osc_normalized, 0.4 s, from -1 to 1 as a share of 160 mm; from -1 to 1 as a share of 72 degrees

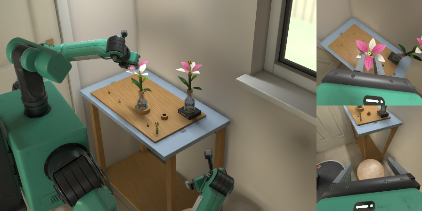R 546 -174 93, 22 75 -62, 97 -16 16, 110. L 586 430 273, 53 40 -75, 61 -79 0, 27. Base. Camera -153 -1129 1209, 40 73 -56, 86 -50 -3

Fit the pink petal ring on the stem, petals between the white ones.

[0.000, 0.000, 0.000, 0.000, 0.000, 0.000, -1.00, -0.041, -0.107, 0.012, 0.000, -0.004, 0.016, 0.56, 0.000, 0.000, 0.000]
